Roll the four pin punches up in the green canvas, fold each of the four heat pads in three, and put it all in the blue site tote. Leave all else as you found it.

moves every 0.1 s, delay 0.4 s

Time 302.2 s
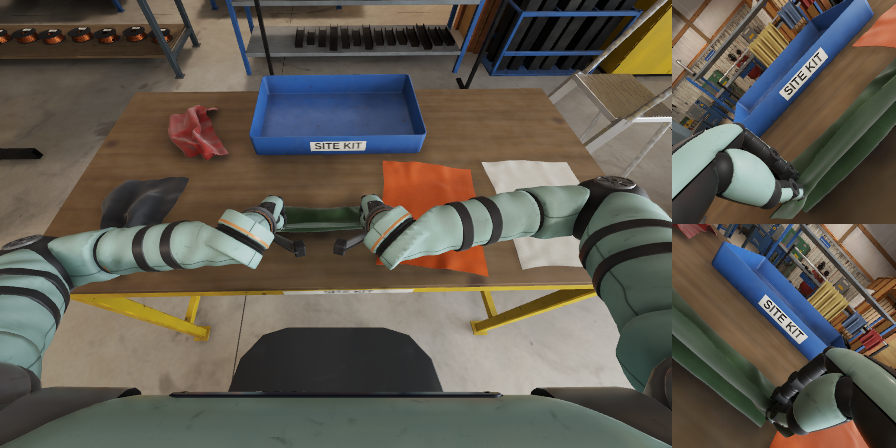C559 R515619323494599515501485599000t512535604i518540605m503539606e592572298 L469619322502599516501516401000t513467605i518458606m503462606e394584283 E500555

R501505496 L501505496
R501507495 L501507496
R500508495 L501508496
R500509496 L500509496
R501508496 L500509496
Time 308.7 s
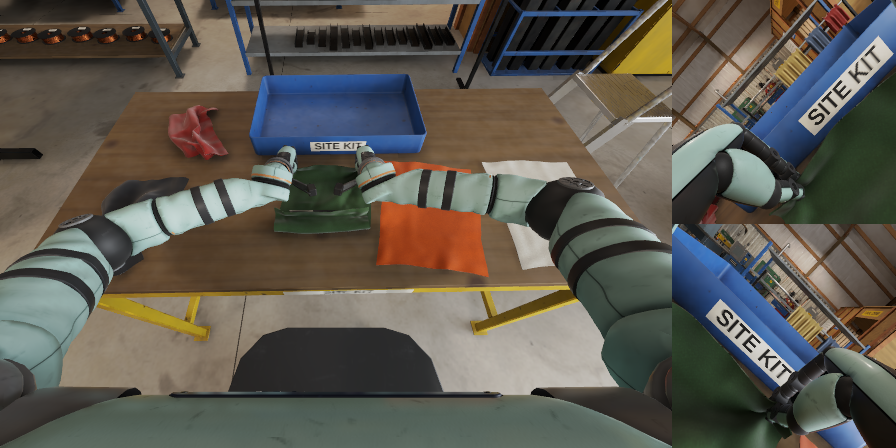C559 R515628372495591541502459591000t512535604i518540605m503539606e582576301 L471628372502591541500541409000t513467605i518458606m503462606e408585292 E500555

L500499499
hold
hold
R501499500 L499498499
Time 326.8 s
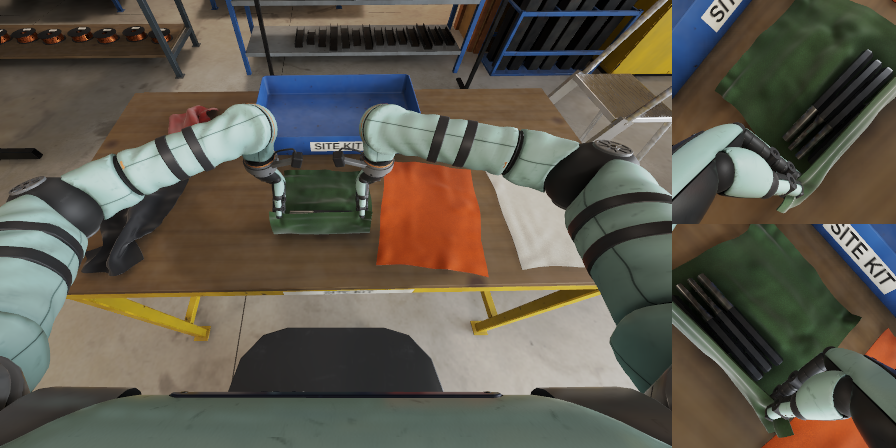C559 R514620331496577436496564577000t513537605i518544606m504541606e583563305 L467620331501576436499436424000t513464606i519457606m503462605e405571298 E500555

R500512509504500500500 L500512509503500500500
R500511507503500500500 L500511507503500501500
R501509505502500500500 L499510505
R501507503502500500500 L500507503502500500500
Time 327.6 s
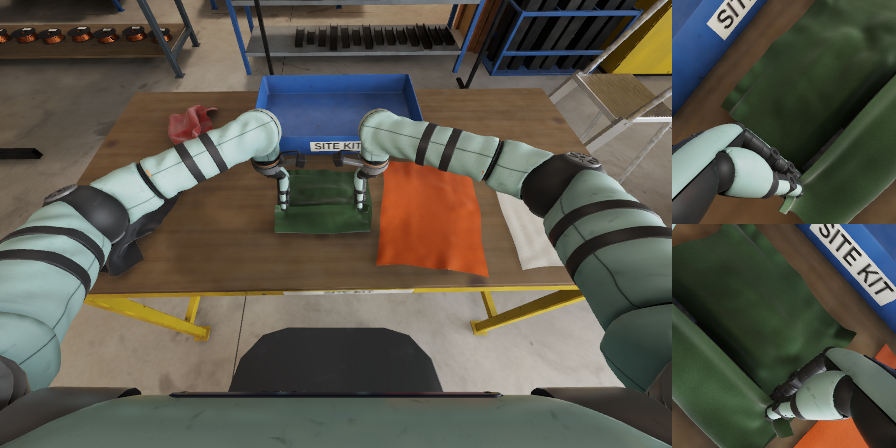C559 R514629341496581441497559581000t513537605i518544606m504541606e578568305 L467629341501581441499441419000t513464606i519457606m503462605e410576299 E500555

hold
R501498500 L500498500
R501498502 L500499502
R500499503 L500499503
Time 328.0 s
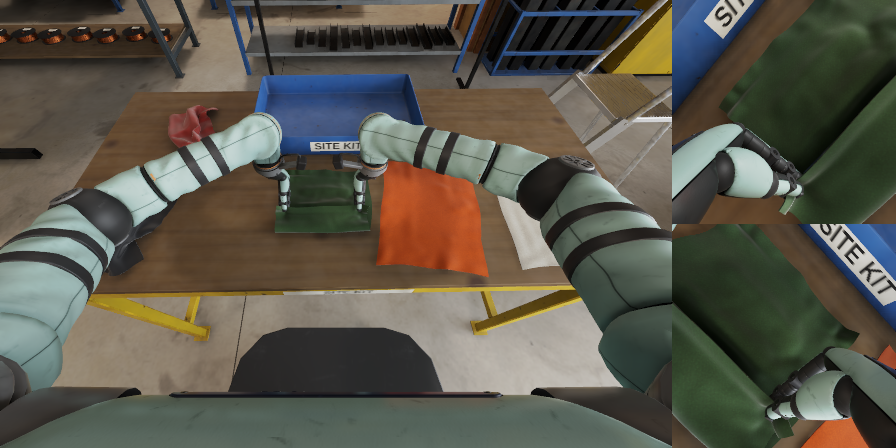C559 R514631342496581442497558582000t513537605i518544606m504541606e577569305 L467630342501582442499442418000t513464606i519457606m503462605e410577298 E500555

R500499503 L500499503
R501499503 L501499502
R501499502 L501498502
L500498501
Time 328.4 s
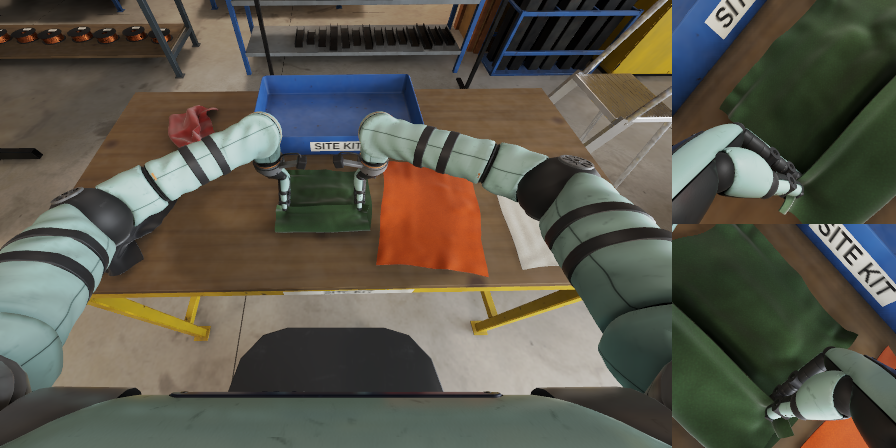C559 R514630343496581442497558582000t513537605i518544606m504541606e577569305 L467631343501582442499442418000t513464606i519457606m503462605e411577299 E500555

hold
hold
R500498500501500500500t504531484i497481490m501490494 L500498499501500500500t504469484i497520490m501508494
R500498500502500500500t501514493i499496497m500501497 L500498500502500500500t501486494i499504498m500497499
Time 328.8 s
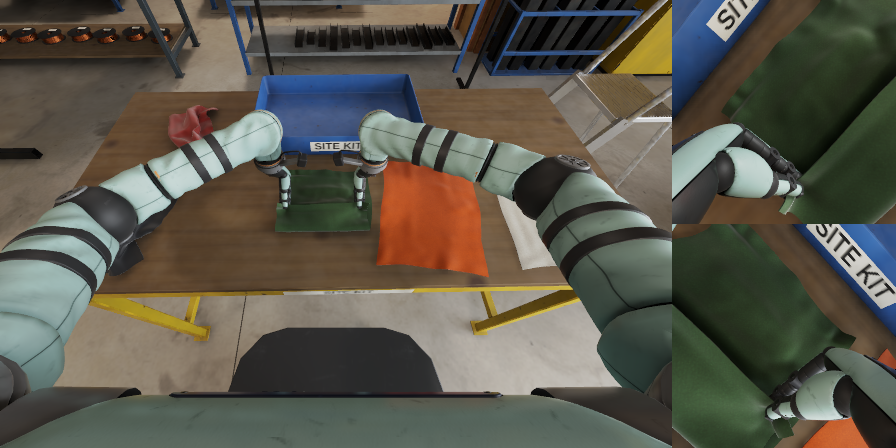C559 R514631344496581442497558582000t513537605i518544606m504541606e576569305 L467631344501582442499442418000t513464606i519457606m503462605e412577299 E500555

R500498500503500500500t499491500i499509500m500514501 L500498501503500500500t500508499i499491499m500483501
R501497501504500500500t500487499i499514500m501514500 L500497501503500500500t500514499i499486500m500482500
R501497501504500500500t500481499i499514499m501514500 L500497500503499500500t500518499i499485499m500484500
R500497501503501500500t500487499i500509499 L500497500503499499500t500513499i500490499
R500498500503501500500t500494500i500503500 L500498500503500499500t500505500i500497500m500497500
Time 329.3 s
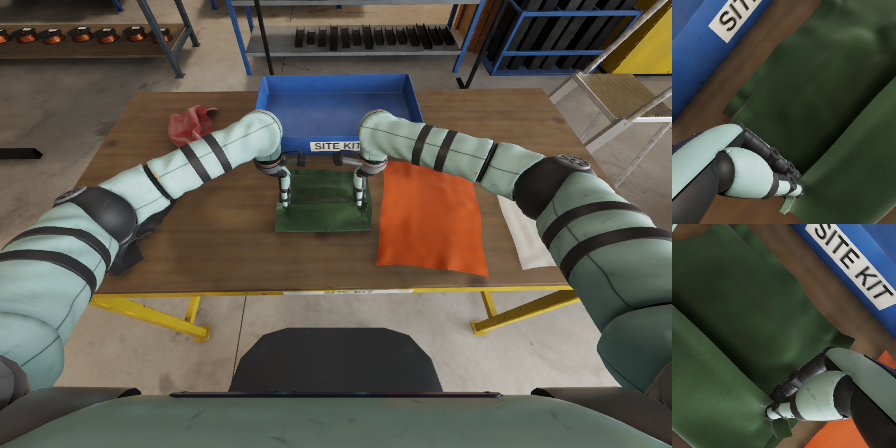C559 R514631344496582443497557582000t513537605i519544606m502541605e576569305 L467630345501582443499443417000t513465606i518456606m504461605e412577299 E500555

R500498500i500499500m500501500 L500498500503500500500
R500498500502500500500 L500497500
Ri500499500 L501498500501500500500
R501498499 L501498500
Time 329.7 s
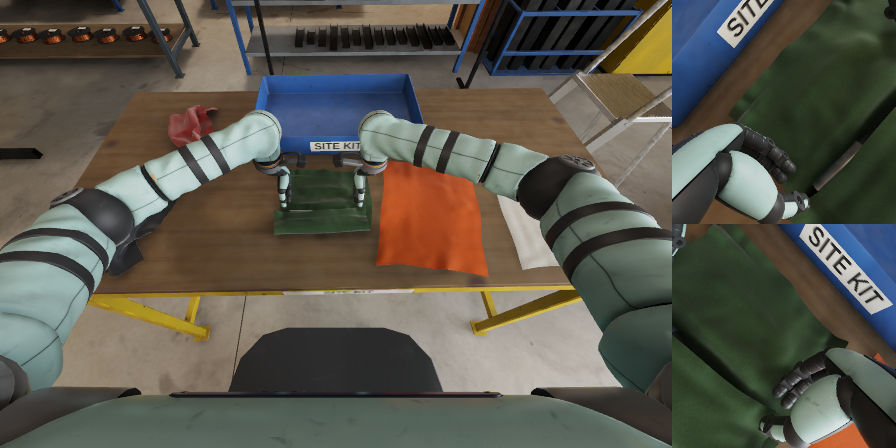C559 R514630346496585448497552585023t513522604i518558605m503557605e577569305 L467630345502585447499447415023t513479604i518442605m503443605e410577298 E500555

hold
hold
hold
R500493501504500500500 L500493501504500500500
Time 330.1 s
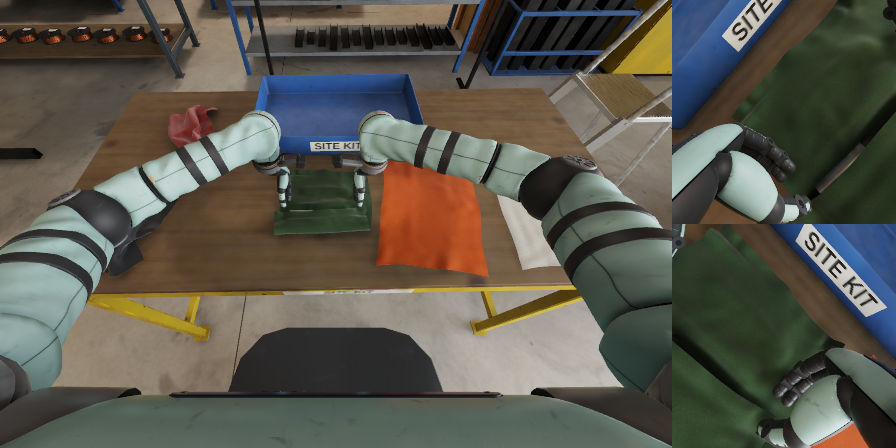C559 R514630346496587450498550587024t513521605i518558605m503558605e578569305 L467630346502587450499450413024t513480605i518442606m503442605e410578298 E500555

R500487503508500500500 L500487503508500500500
R500484506511500500500 L500485506512500500500
R500485510514500500500 L501485510515500501500
R500488515516500500500 L503488514516500501500
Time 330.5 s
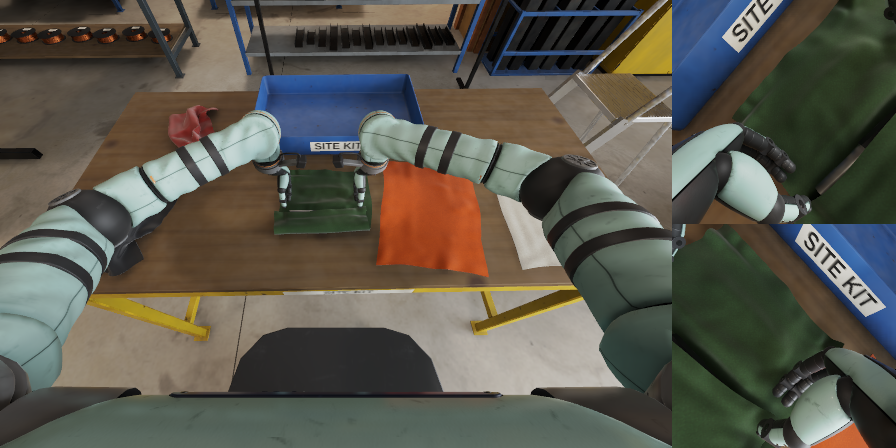C559 R514630346496587451498549587024t513521605i518558605m503558605e578569305 L467629346502587451499451413024t513479605i518442606m503442605e410577298 E500555

R501491518517501500500 L505492518517500500500
R502494520516501500500 L505495520516500500500
R501497521514501500500 L505496521514500500500
R501500520511501500500 L503500520511500500500
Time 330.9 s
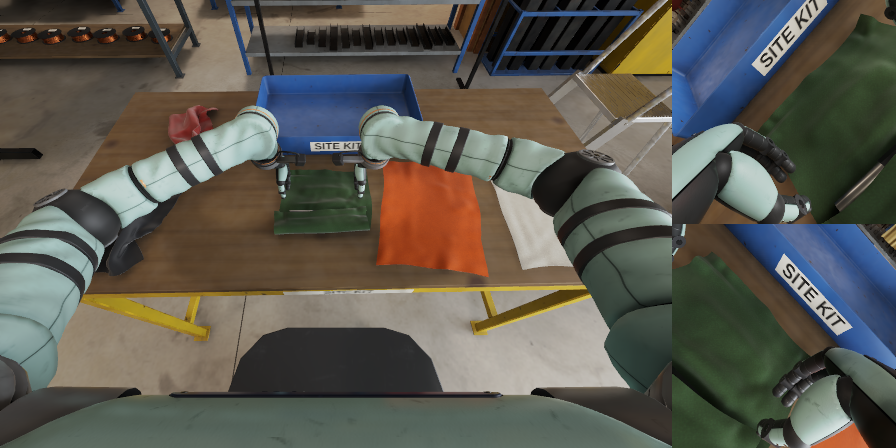C559 R514624351496595468498532595024t513521605i518558605m503558605e581567305 L468624351501595469500469405024t513479605i518442606m503442605e407576297 E500555

R501503519509500501500 L502504519509500500500
R500506518507500501500 L501506517507500500500
R500507515505500500500 L500507514505499500500
R500506511 L500507510
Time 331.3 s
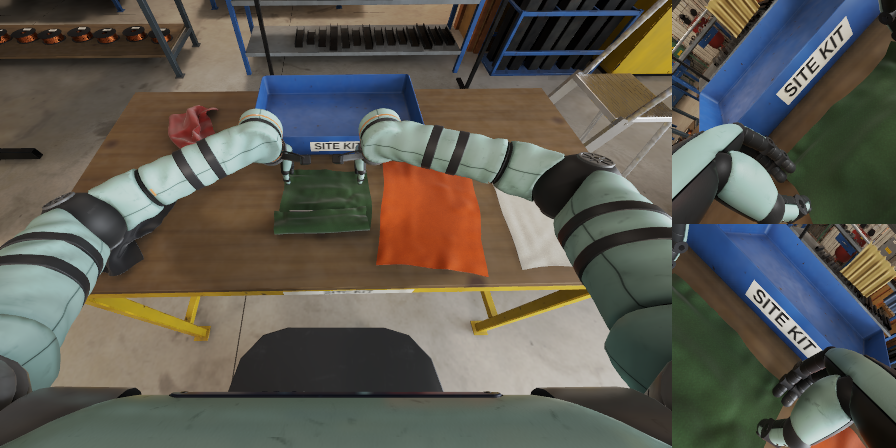C559 R514622361496599490499510600024t513521605i518558605m503558605e581567304 L470622361501600490500490400024t513479605i518442606m503442605e408578297 E500555

R500504507502500500500 L500505507502500500500
R500501503 L500501504
hold
hold
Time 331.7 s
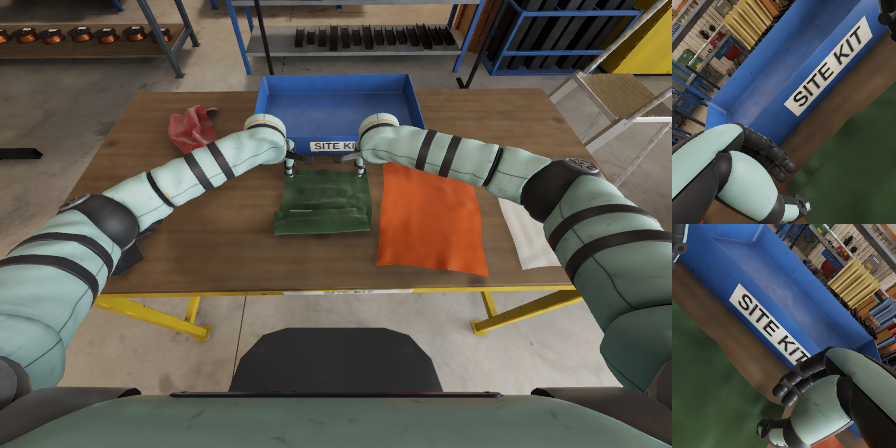C559 R515626369495600499499501600024t513521605i518558605m503558605e579570304 L470626369501600499500499400024t513479605i518442606m503442605e412580297 E500555

hold
R501501499 L500501499500500499500
R500503499 L500503499
R499505499 L500505500500500499500
R500506499500501499500 L499506501500500498500
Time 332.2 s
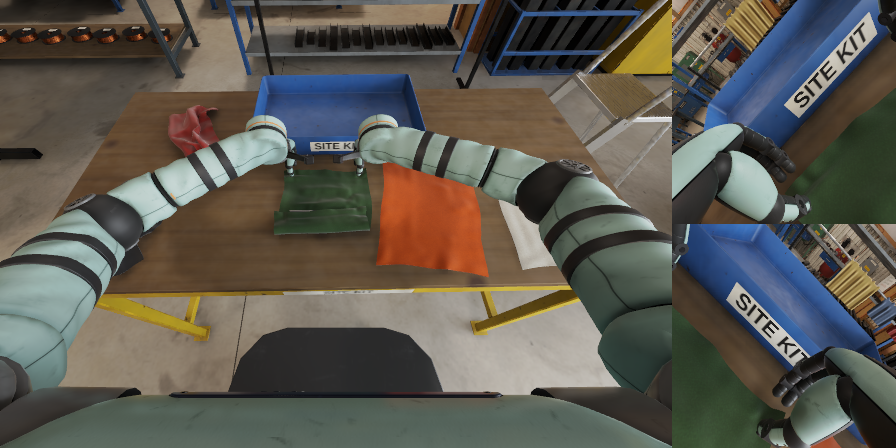C559 R515627371495600500499500600024t513521605i518558605m503558605e577571304 L470627371501600500500500400024t513479605i518442606m503442605e413580298 E500555

R500507498 L499506501500500498500
R499507498 L499506500500500498500
R500506499 L500506500500500498500
R500504499 L500505500
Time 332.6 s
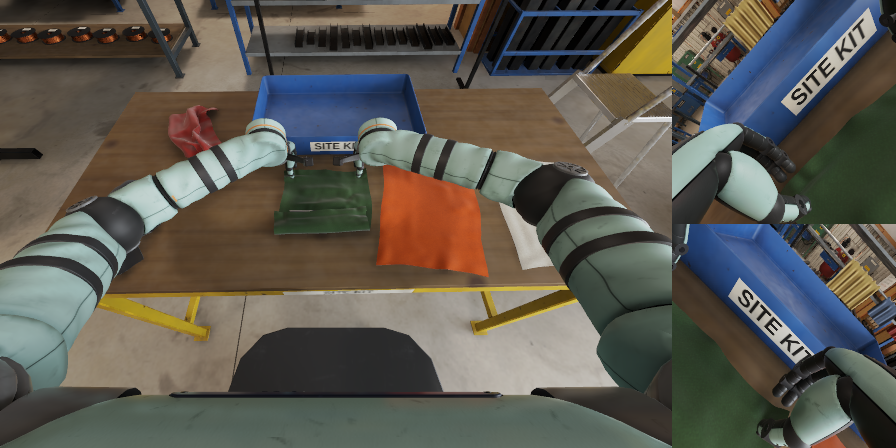C559 R515629371496600500499500600024t513521605i518558605m503558605e577572304 L470629371503600500500500400024t513479605i518442606m503442605e413581297 E500555

R500503499499500499500 L499503500500500499500
R500502499 L499501499
L500500499
hold
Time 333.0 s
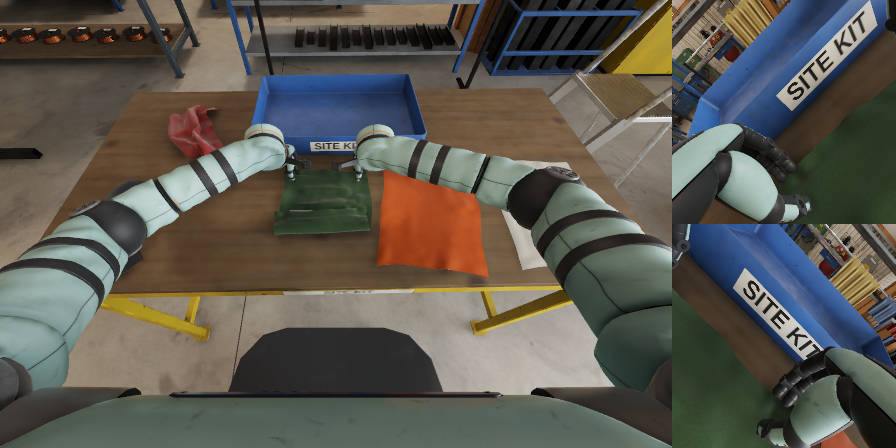C559 R515633371496600500500500600024t513521605i518558605m503558605e576573304 L470633372506600500500500400024t513479605i518442606m503442605e413582297 E500555

hold
hold
hold
hold
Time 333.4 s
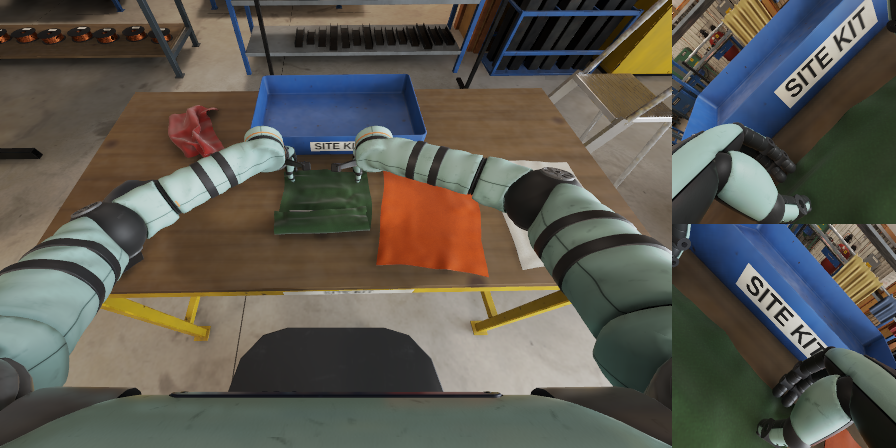C559 R514634371497600499500501600024t513521605i518558605m503558605e575574304 L470634372507600500500500400024t513479605i518442606m503442605e413583296 E500555

R500499499 L500499499
R500500499 L500500499
hold
L500500499
R500500499 L500501499
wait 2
R500501499
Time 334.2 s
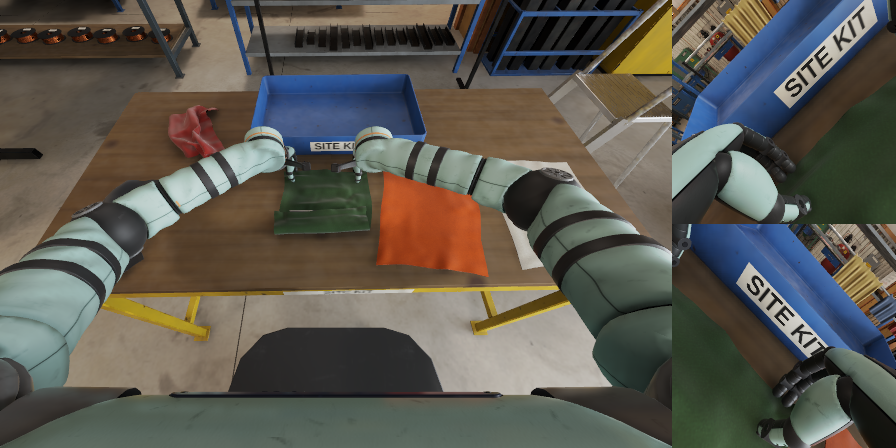C559 R514634371497600499500501600024t513521605i518558605m503558605e574574304 L470634373507600500500500400024t513479605i518442606m503442605e413583296 E500555

hold
hold
Rm500501501
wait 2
Rt500505500i500495500m500496501 Lt500494500i500506500m500504501
hold
Rt500505500i500495500m500495500 Li500506500m500504500
R501500498t500505500i500495500m500495500 Lt500495500i500506500m500505500
Rt500504500i500495500m500495500 Lt500495500i500506500m500505500
R500501499t500505500i500495500m500495500 Lt500495500i500507500
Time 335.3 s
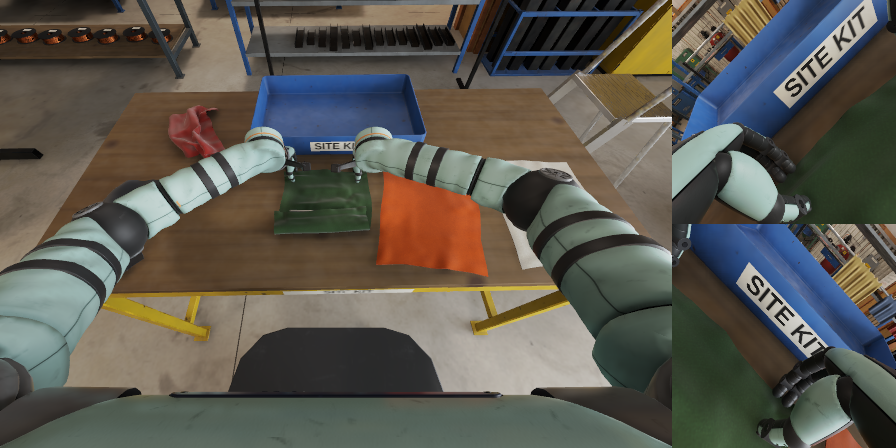C559 R514634372497600499500501600023t513521605i518557605m503557605e574574304 L469634373507600500500500400023t513479605i518443606m503443605e413583297 E500555

R500501499t499505500i500494500m500495500 Lt500494499i500507499m500504500
Rt499505500i500495500m500496500 Lt500494499i500507499m500504500
Rt500505500i500494500m500495500 Lt500495500i500507499m500504501
Rt500506500i500494499m500495500 Lt500496500i500506499m500504501
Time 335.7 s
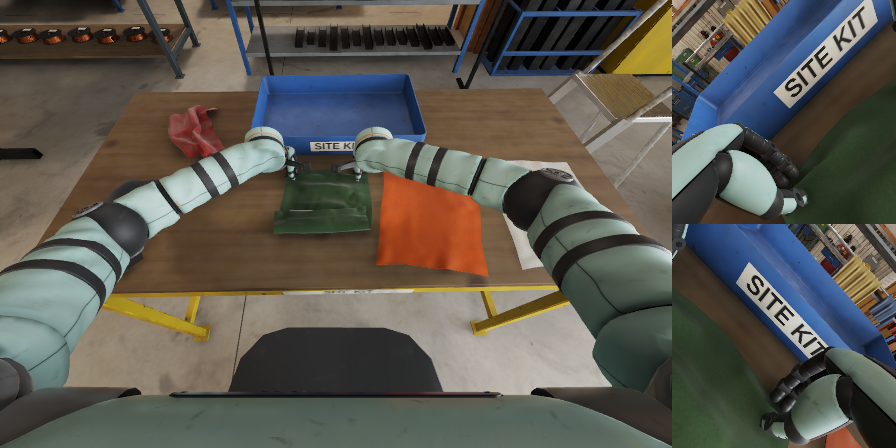C559 R514634371497600499500501600010t513528605i518551605m503551605e574574304 L470634373507600500500500400010t513473605i518450606m503449605e414583297 E500555

Rt500506499i500494498m500495500 Lt500495500i500506498m500504500
Rt500506500i500496499m500495500 Lt500493499m500505500
Rt500504499i500497499 Lt500497499i500502499m500506500
Rt501516494i499490496m501496497 L500501499i499501500
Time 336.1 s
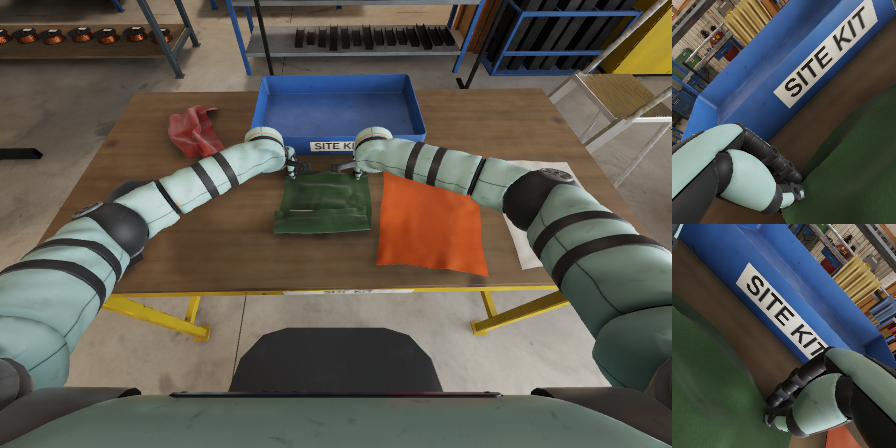C559 R514634372497600499500501600000t513532605i518545606m503545605e574574304 L470634373507600500500500400000t513468605i518456606m504454605e414583297 E500555

R500501499t503531488i497481491m501490495 Lt501484495i498508497m500504498
Rt505539481i496477487m501488493 Lt502473488i497515493m501506495
Rt505539481i496478488 L500501498t504465482i497521489m501509493
Rt506538481m501487493 Lt504466482
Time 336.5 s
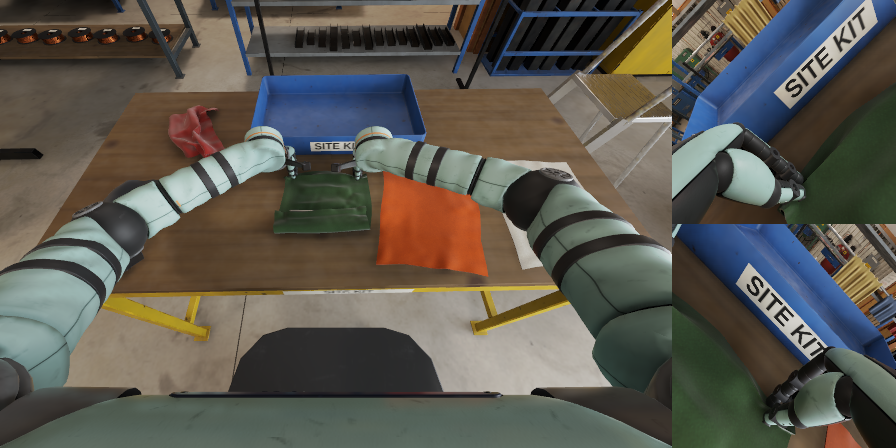C559 R514634372497600499500501600000t512532606i518544606m503542606e574574304 L470634373507600500500500400000t513468606i519458605m503458606e414583297 E500555

R501501499
R501501498 L500499499t505474485
R501501497 L500500498
L500500498
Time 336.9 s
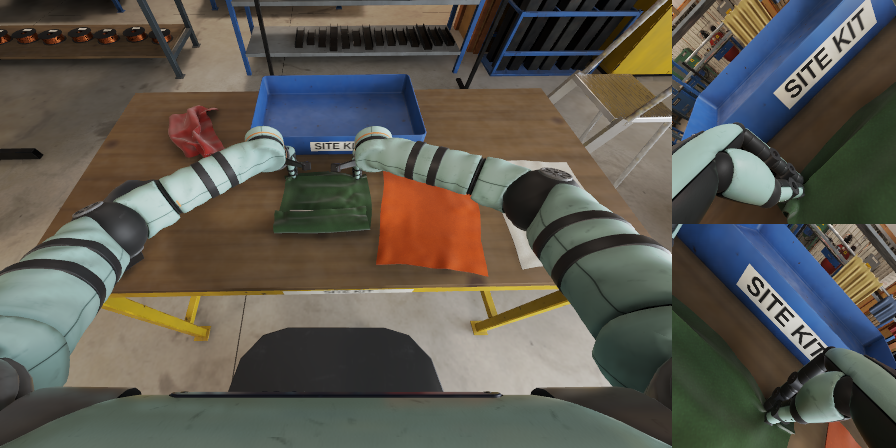C559 R514634372497600499500501600000t511534606i518539604m504542606e574574304 L470634373507600500500500400000t512461604i518461604m504461604e414583297 E500555

R501501497 L500500497
hold
R500501497 L500501498
L500501497
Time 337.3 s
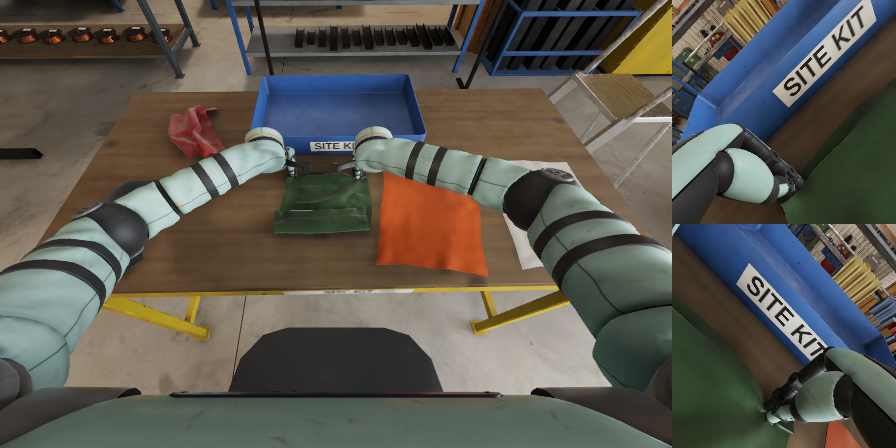C559 R514634371497600499500501600000t512534606i518539605m504542606e574574304 L470634372507600500500500400000t511459603i518462604m504460604e413583296 E500555

R501502497
R501502497 L500501498
L500501498
hold
